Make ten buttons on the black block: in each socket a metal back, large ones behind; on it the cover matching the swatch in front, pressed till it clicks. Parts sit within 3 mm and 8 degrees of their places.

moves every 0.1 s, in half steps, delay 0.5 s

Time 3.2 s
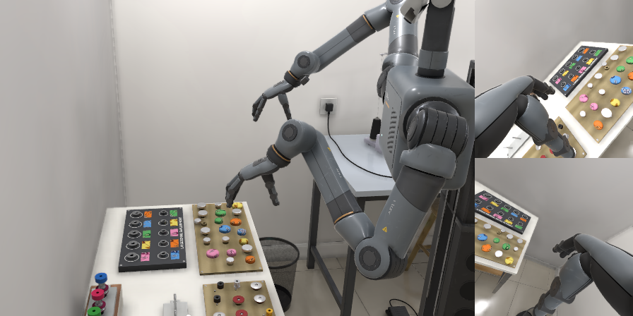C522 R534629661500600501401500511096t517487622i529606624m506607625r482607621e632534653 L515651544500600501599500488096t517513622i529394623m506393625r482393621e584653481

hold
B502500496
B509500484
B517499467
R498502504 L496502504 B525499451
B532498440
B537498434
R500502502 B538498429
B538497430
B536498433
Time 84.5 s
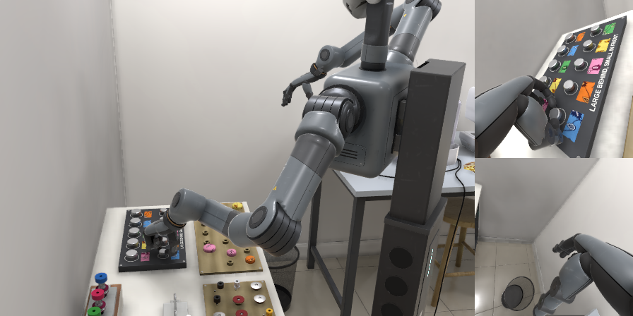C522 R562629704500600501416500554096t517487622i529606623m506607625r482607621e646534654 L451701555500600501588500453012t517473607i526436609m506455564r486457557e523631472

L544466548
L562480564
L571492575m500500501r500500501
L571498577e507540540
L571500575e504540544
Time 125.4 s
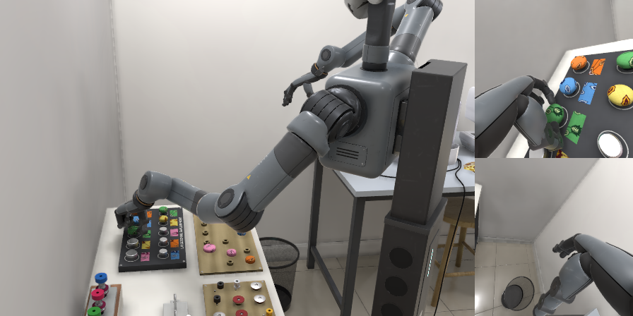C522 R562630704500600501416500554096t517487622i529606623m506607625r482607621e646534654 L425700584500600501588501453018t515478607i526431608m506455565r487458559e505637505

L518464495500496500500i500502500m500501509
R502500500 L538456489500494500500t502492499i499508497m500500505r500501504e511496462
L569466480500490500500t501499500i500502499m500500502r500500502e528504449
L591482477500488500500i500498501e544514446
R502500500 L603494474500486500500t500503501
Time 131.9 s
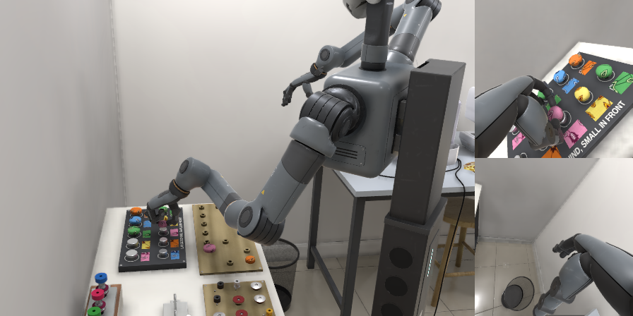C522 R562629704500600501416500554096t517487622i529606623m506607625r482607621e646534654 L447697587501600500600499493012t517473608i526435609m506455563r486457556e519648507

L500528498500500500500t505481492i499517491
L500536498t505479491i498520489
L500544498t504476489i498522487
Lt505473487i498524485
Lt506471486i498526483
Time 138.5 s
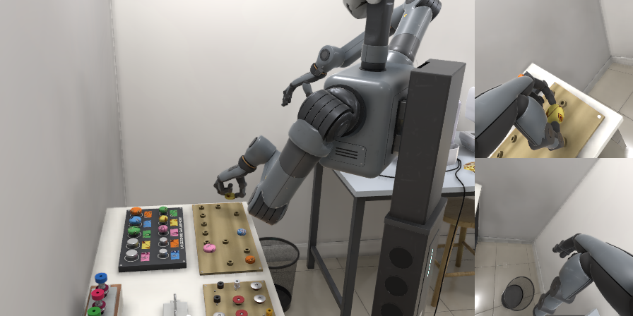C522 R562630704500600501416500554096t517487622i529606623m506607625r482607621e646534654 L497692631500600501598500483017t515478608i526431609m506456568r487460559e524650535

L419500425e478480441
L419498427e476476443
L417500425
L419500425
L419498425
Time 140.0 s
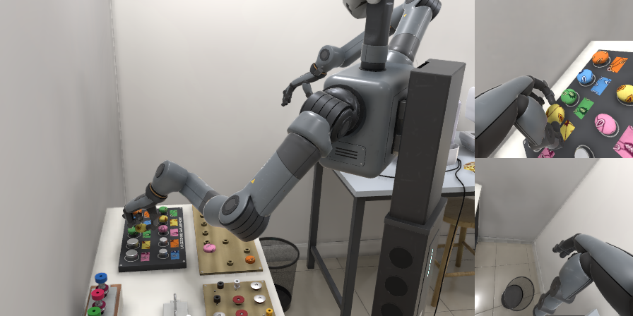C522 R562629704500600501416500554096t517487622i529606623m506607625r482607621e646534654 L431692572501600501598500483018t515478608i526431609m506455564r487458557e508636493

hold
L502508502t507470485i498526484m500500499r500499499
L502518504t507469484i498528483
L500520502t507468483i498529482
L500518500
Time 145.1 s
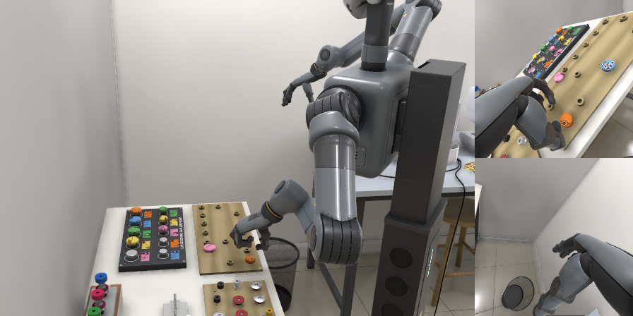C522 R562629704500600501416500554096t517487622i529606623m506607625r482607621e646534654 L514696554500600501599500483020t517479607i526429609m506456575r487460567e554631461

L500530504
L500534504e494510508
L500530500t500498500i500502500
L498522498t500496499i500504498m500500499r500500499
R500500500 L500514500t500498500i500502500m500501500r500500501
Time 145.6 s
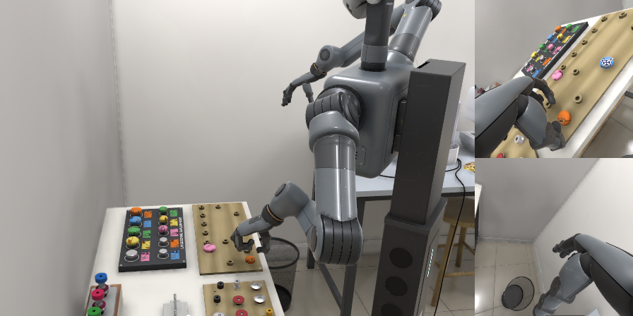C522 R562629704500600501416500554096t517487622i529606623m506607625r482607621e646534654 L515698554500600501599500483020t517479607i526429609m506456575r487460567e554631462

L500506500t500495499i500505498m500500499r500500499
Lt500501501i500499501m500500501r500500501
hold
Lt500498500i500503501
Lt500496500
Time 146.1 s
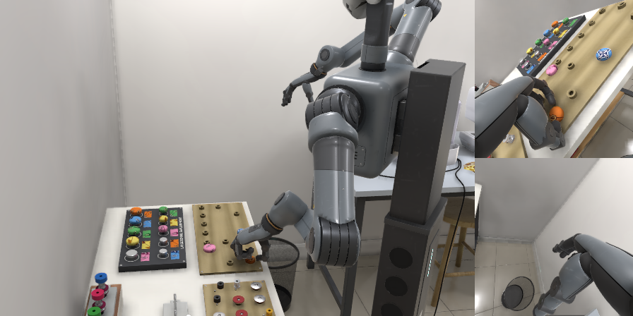C522 R562629704500600501416500554096t517487622i529606623m506607625r482607621e646534654 L515705554500600501599500483017t518477607i526431608m506456575r487460566e553633464

Lt500495500i500505500
Lt500497499i500503499m500500499r500500499
Lt501489495i499511494m500500497r500500497
Lt503481491i499518489
L500494500t503478490i498520488m500500497r500500497
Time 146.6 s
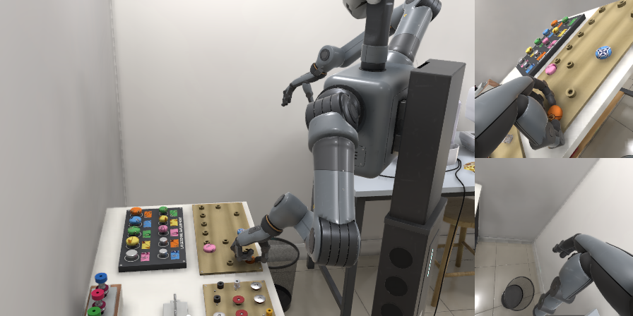C522 R562629704500600501416500554096t517487622i529606623m506607625r482607621e646534654 L515706554500600501599500483015t518475608i526432609m506456575r487460567e553634464

L500484500t504477490i498521488m500500497r500500497
L496466502t504477489i498521487m500500497r500500497
L488446504t505477489m500500497r500500497
L466438509m500500497r500500497
L433448516e456506510
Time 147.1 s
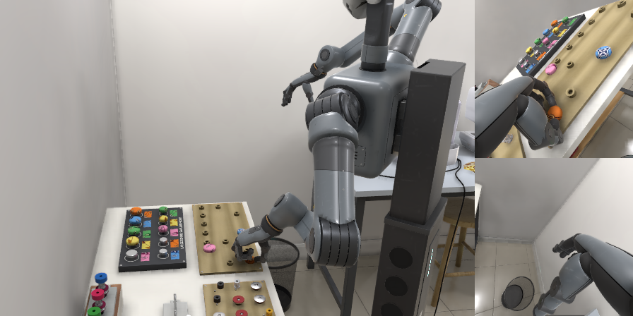C522 R562629704500600501416500554096t517487622i529606623m506607625r482607621e646534654 L515706554500600501599500483011t517473607i526435609m506456573r487460565e554634464

L407468523m500500497r500499497e441516524
L395486526e439520532
L393496526m500500497e441520536
L393498526m500499498r500499499e441516538
L395498526e441514540
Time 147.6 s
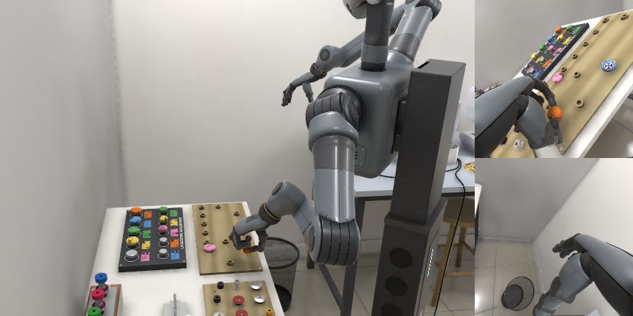C522 R562629704500600501416500554096t517487622i529606623m506607625r482607621e646534654 L511696555500600501599500483011t516473608i526435609m506456568r487460560e552632463

L393498526e440510542
L395500526
L399500526
L409502523
L425508517
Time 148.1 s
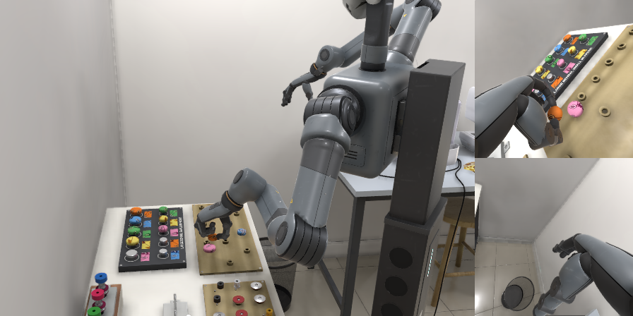C522 R562629704500600501416500554096t517487622i529606623m506607625r482607621e646534654 L481691563501600501599499483011t516473608i526435609m506455564r487458557e533638473

L448512512
L472514507
L488512502
hold
hold
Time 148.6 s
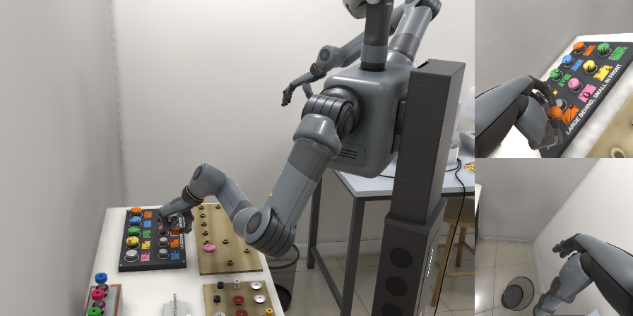C522 R562629704500600501416500554096t517487622i529606623m506607625r482607621e646534654 L455692570501600501599499483011t516473608i526435609m506455564r487458557e520639485

hold
hold
L500510500t507471483i498526482r500499500
L502520500t507470482i498527481
L502522500t507469481i498528480
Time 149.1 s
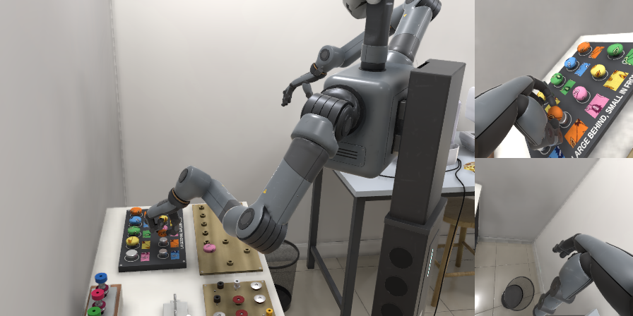C522 R562629704500600501416500554096t517487622i529606623m506607625r482607621e646534654 L449695571500600501599500483011t516473608i526435609m506455564r487458557e518640487

L500520500e498500502
L500518500
L500516500
L500518500
L502528500
L502536498
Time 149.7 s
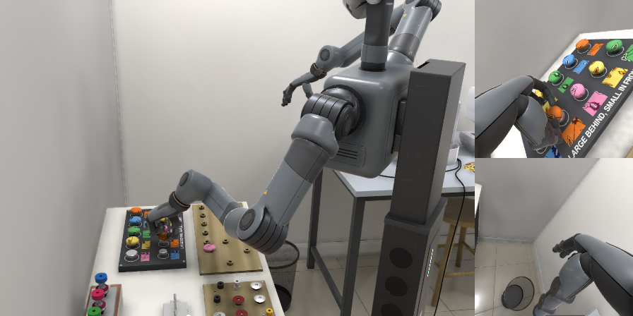C522 R562629704500600501416500554096t517487622i529606623m506607625r482607621e646534654 L449698571500600501599500483011t516473608i526435609m506455564r486457557e519641488

L500542500t506470483
L500542498
L500542498
hold
hold
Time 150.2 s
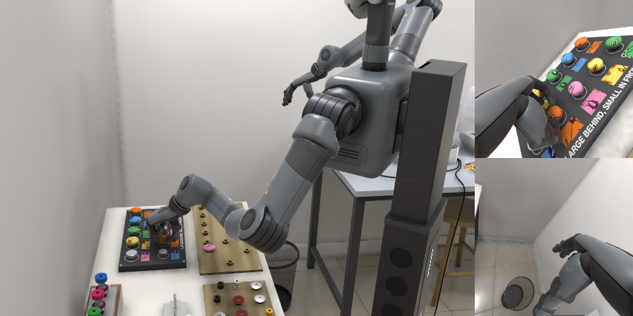C522 R562629704500600501415499553096t517487622i529606623m506607625r482607621e646534654 L449700571499600501599501483011t516472608i526434609m506455564r486457557e519641488

L500522498t505477490i498523488
L500504498t501492498i499509497
L500502500t500501500i500499500
hold
L500502498t500502500i500497500
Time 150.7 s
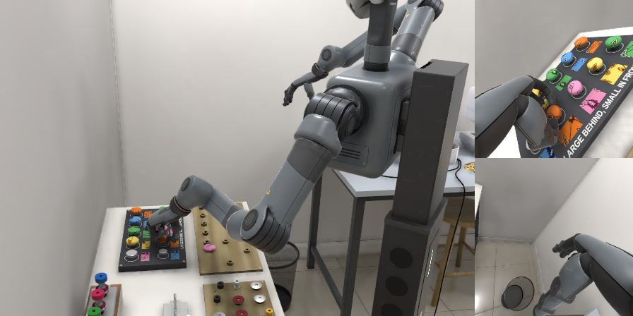C522 R563629703500600501415499553096t517487622i529606623m506607625r482607621e646534654 L449701571498600502599502483011t515472606i526434608m506455564r486457557e519641488

R500500500 L500500498
Lt500502500i500498500
Lt501503500i500498500m500501503r500501502
L500490500t502508500i501493500m500500506r500502506
L504476498t502507501m500500506r500503507
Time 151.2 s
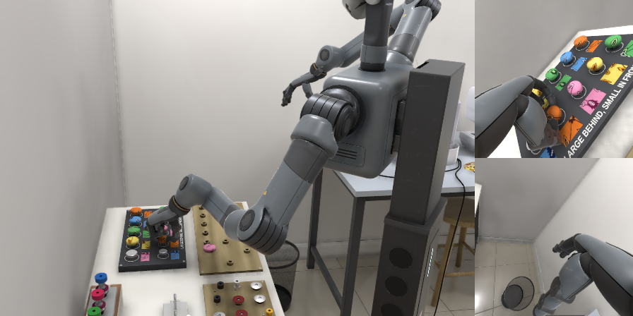C522 R562629704500600501416500554096t517487622i529606623m506607625r482607621e646534654 L449701571500600501599500483012t515473607i526433608m506455564r486457557e519641488

L522462499m500500506r500501506
L544456498m500501505r500500504e509490476
R502500500 L574466499e523494471
L598482496m500500502
L608498494r500500501
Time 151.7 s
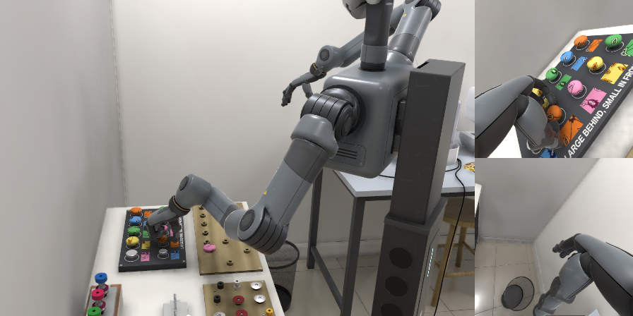C522 R562629704500600501416500554096t517487622i529606623m506607625r482607621e646534654 L449700571500600501599500483019t515478607i526429609m506456567r487458559e519641488

L602508496m500500501
L584520497
L562528498e528504489
L534528499
L514522499
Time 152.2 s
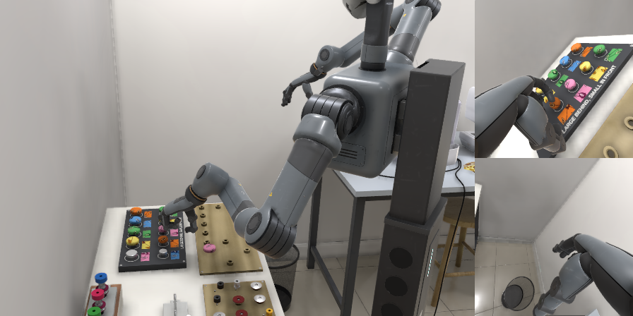C522 R562629704500600501416500553096t517487622i529606623m506607625r482607621e646534654 L464691570500600501599500483025t517482608i527424609m506456574r487459566e524640481

L504514498
hold
hold
hold
L498514500
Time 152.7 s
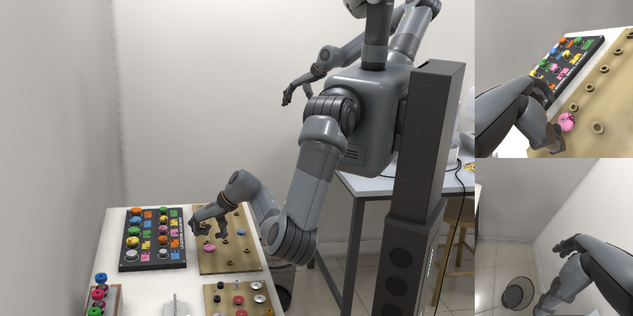C522 R562629704500600501416500554096t517487622i529606623m506607625r482607621e646534654 L484697569500600501599500483025t517482608i527424609m506456575r487459567e534642477

L498530500
L500534500
L500530500t501499500i500502500
L500522500t501496499i500503499m500500499
L500514500t501499500i500502500m500499500
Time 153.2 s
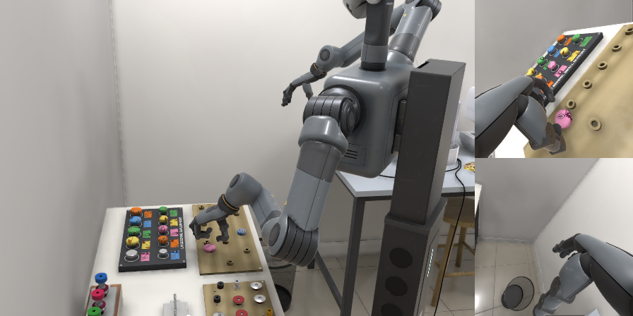C522 R562629704500600501416500554096t517487622i529606623m506607625r482607621e646534654 L484698569500600501599500483025t517482608i527424609m506456575r487459567e535642477

Lt501495499i500504499m500500499r500500499
Lt500501501i500500501m500500501r500501500
Lt500499501i500501501
Lt499497501i499504501r500500501
hold
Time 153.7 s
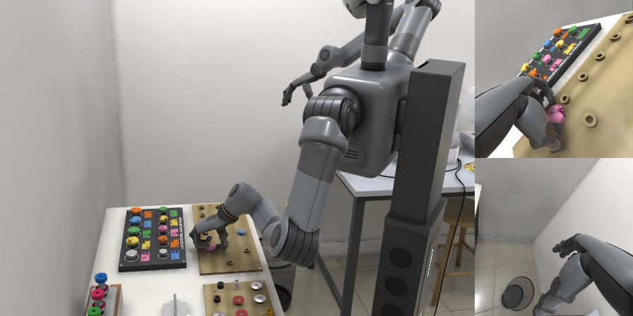C522 R562629704500600501416500554096t517487622i529606623m506607625r482607621e646534654 L484705569500600501599500483022t517480607i526427608m506456574r487459567e536643479

Lt500499500i500501500
Lt501493497i499507497m500500498r500500498
Li499506497m500500497r500500497
L500500500t501494498m500500497r500500497
L500490500m500500497r500500497
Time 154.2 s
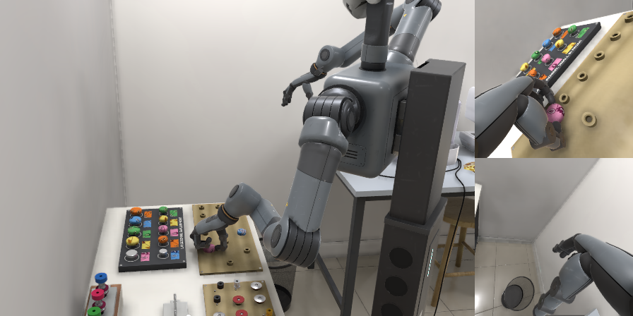C522 R562629704500600501416500554096t517487622i529606623m506607625r482607621e646534654 L484706569500600501599500483019t517478608i526430609m506456575r487460567e536643479

L500476500t501493498i499507497
L492452498t501492498i499508497m500500498r500499498e484488489
L478438493m500500497r500499498
L447442484t501491498i499509497m500500497r500499498
L415458473t502490497i499510496m500500497r500500497
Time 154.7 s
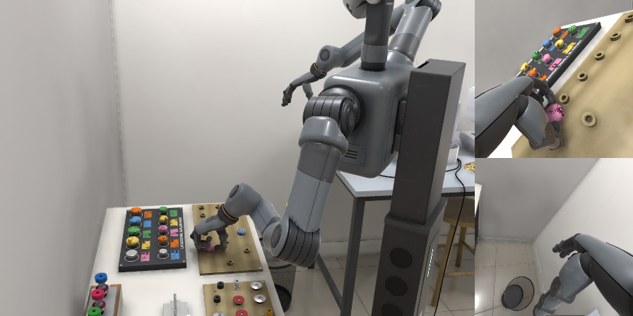C522 R562630704500600501416500554096t517487622i529606623m506607625r482607621e646534654 L484706569500600501599500483018t517478608i526430609m506456572r487460564e536643479

L397476468t502489497m500500497r500500497
L393492466i499511496m500500497r500499497
L393498466e458476500
L395500466t503487496i499512495m500499498e456476504
L395500466t503486495i499513494m500499499
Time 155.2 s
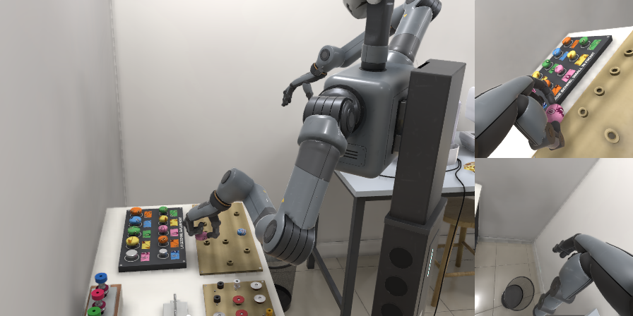C522 R562629704500600501416500554096t517487622i529606623m506607625r482607621e646534654 L476693567500600501599500483018t516478608i526430609m506456568r487459561e532640476

L401500468t503485495
L417506473i499514494m500500501r500500501
L435510478t503484495
L458514487i499515493m500501502
L480514493t503483494i499516493
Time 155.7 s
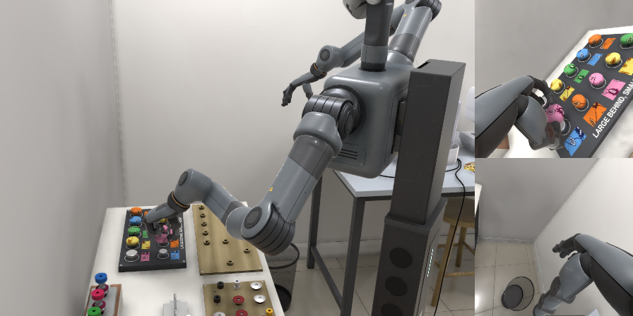C522 R562629704500600501416500554096t517487622i529606623m506607625r482607621e646534654 L448691558501600501599499483018t517478608i526430609m506455564r486458557e521633476

L494510498i499516492
Lt503484494i499515493m500499499r500500499
Lt502488496i499511495m500499498
hold
L500502500t503486495i499513494
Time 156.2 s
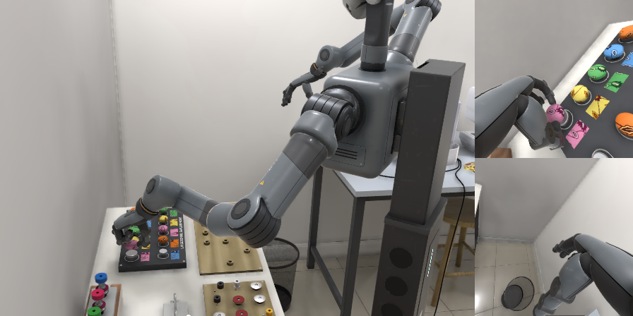C522 R562629704500600501416500554096t517487622i529606623m506607625r482607621e646534654 L430694552501600501598499483018t517478608i526430609m506456566r487458558e514631480

L500510502t503484494i499515493m500500499
L502518502r500499499
L502522502
L500520500
L500518500
L500518500
L500518500
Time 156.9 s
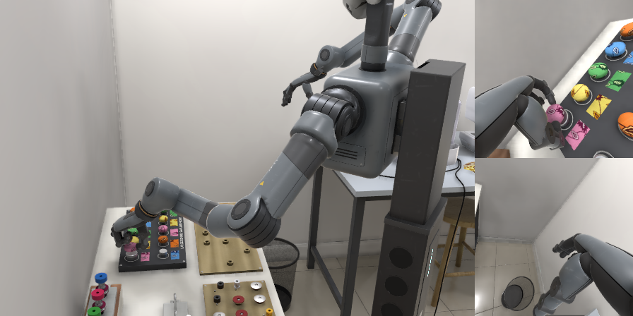C522 R562629704500600501416500554096t517487622i529606623m506607625r482607621e646534654 L429696552500600501599500483018t517478608i526430609m506455564r486458557e514633481

L502528498t504481493i499518491
L502536498t504477492i498520490
L502542498t503475491i498523488
Lt504474491i498524488
L500540496t504473490i498524487
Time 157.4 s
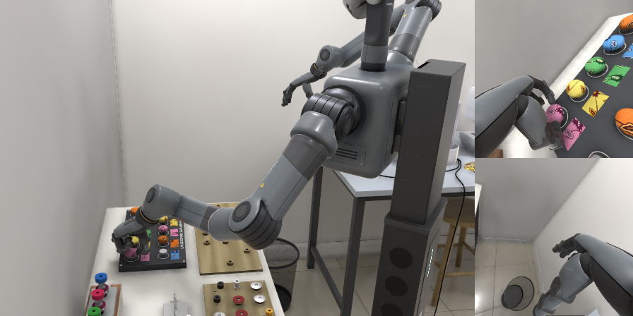C522 R562629704500600501416500554096t517487622i529606623m506607625r482607621e646534654 L429700552500600501599500483018t517478608i526430609m506455563r486457556e514634483

L500540496m500500501r500501501
Lt505472490i498525487
L500536496t504478494i498520491
L500520496t502493499i500507498r500499500
L500506496t501501500i500500501m500500499r500499499
